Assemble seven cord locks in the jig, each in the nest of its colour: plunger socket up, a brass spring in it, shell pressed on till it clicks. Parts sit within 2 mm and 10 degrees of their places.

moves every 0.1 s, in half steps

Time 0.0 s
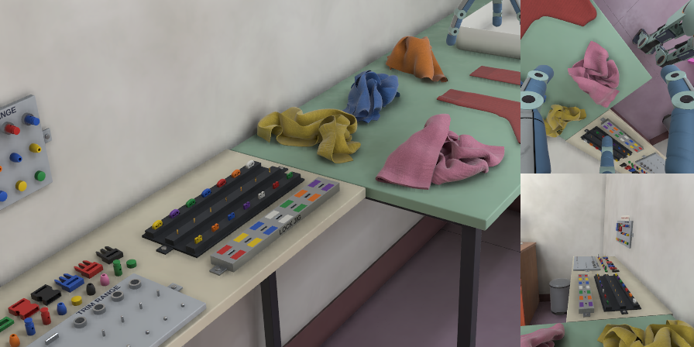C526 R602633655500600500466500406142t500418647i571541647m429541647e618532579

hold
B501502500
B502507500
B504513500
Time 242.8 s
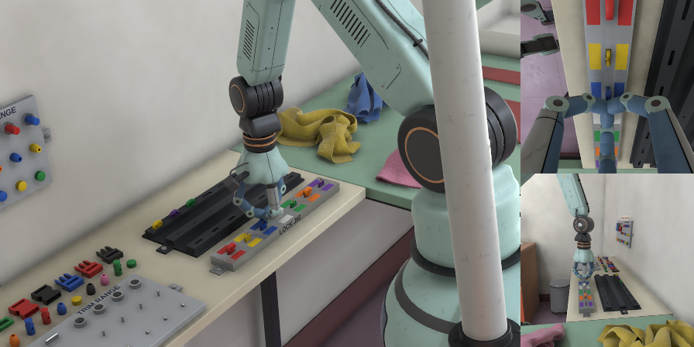C526 R489697601500600500460500592000t500494632i505503632m495503632e510557568

R496512493
R496516493
R496518493
R498520492
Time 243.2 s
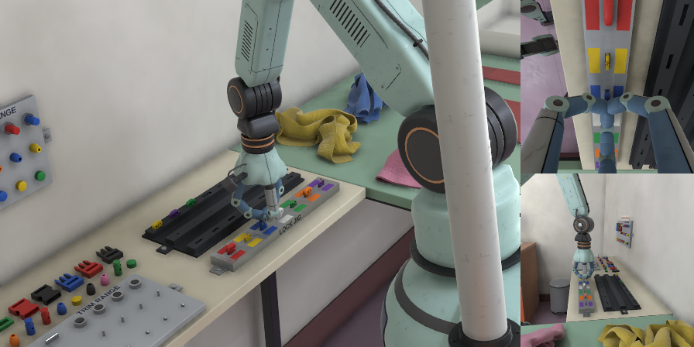C526 R488697601500600500460500592000t500494632i505503632m495503632e510557567

R498524494
Rm524486475
hold
hold
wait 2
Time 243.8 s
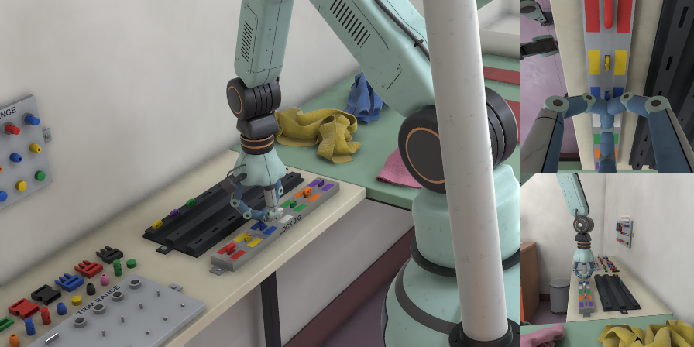C526 R488697600500600500460500592000t500494631i505503631m495503632e510557567

R501518496
R501512496
R499506496
R499502498
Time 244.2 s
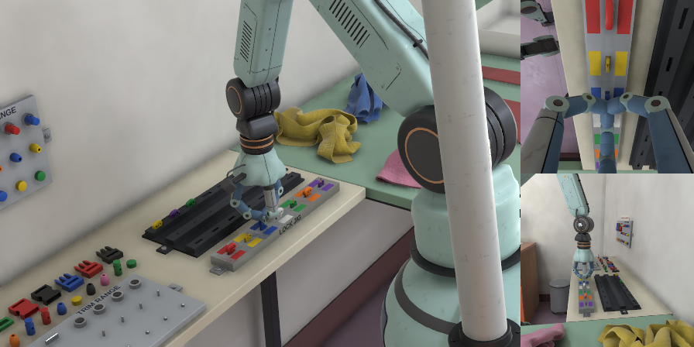C526 R488697600500600500460500592000t500494632i505503632m495503632e510557567

R501498497
R502496499m524486474
Rt500517486i478487478m523487477
Rt500518484i477486475m524486474
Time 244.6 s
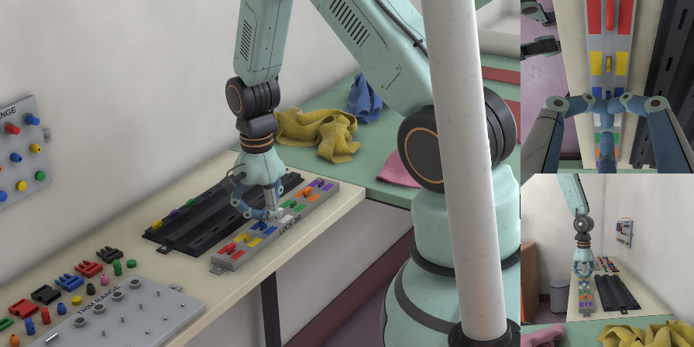C526 R488696600500600500460500592000t500494632i505503632m495503632e510556566

hold
hold
hold
hold
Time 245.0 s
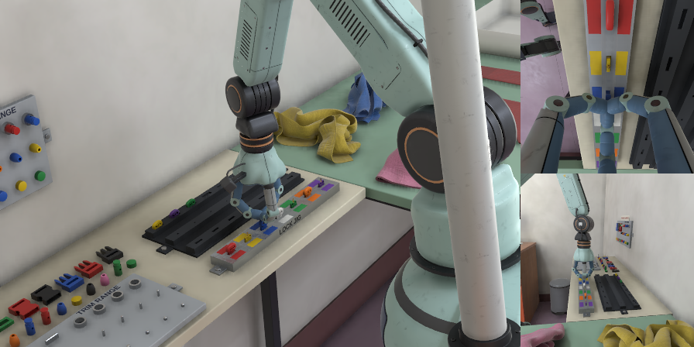C526 R488696600500600500460500592000t500494632i505503632m495503632e510556566

R500492500t500516486i479488478m522488477
R500486500t500505493i490495489m510495489
R500490500t500493499i504503498m496504498
Rt500488501i510506501m490507501
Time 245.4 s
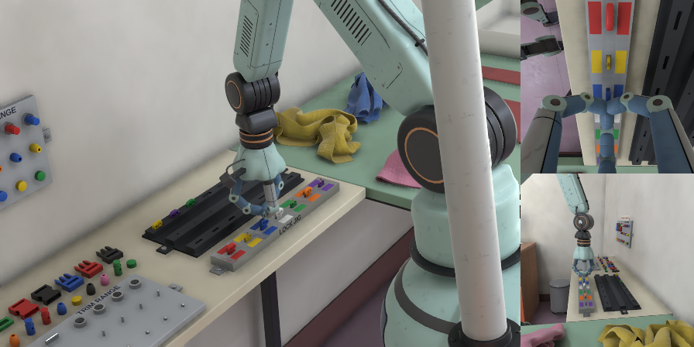C526 R488694600500600500460500592001t500491630i507504630m493504631e511555565

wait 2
Rt500498500i503502501
Rm499500500
Rt500501500
Ri499499500
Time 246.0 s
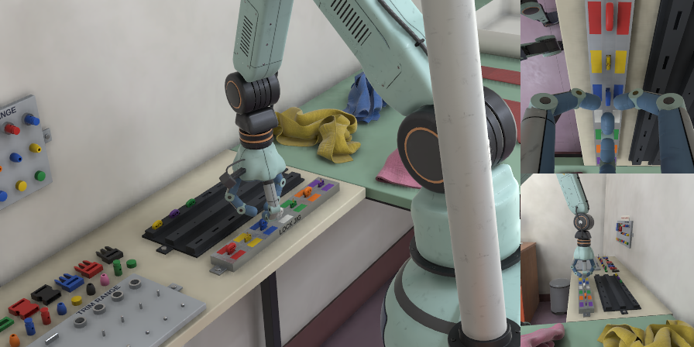C526 R488694600500600500460500592019t500482632i515509633m485509633e511555565

R500500500502500499500t500504500i496498500m504497500
R499500498510500493500t500505500i496497500
R499498496519500486500i496497500m505497500
R497498497524500482500t500504500i496497500m505497499
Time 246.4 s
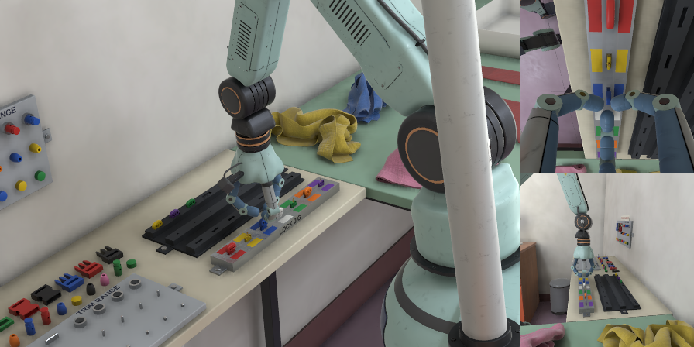C526 R488694600506600507460496592010t500487632i511507633m489507633e509555563

R497500497526500482500t500504500i495497500m505497500
R497502497526500482500t500504500m505497500
R497502499524500482500t500504500i495497500m504497500
R498504501515500489500t500505500m504498499
